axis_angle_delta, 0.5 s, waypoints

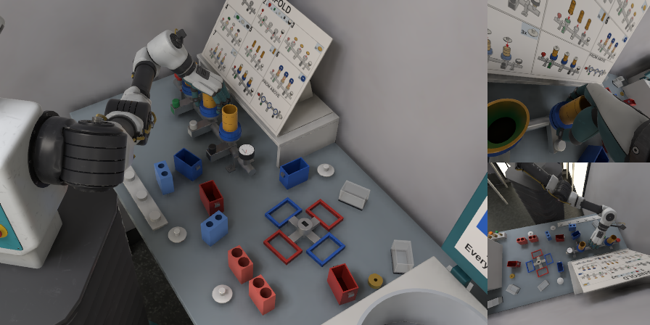R 609 -230 109, -1 0 -100, 7 -100 0, 53, tips 16 13 124, 21 81 125, 4 80 125, -12 75 122, -28 77 109. Base. Camera -555 -525 1186, 66 11 -74, 17 -99 0

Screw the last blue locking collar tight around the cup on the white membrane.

position: 0.0 -0.1 0.1; rotation: 0.01 0.01 1.00 34.0; gripper: 6.3; thumb: 0.0 -0.6 0.0; index: 0.0 0.6 0.0; middle: 0.0 0.5 0.0; ring: 0.0 0.6 0.0; little: 0.0 0.6 0.0
base: 0.0 0.0 0.0
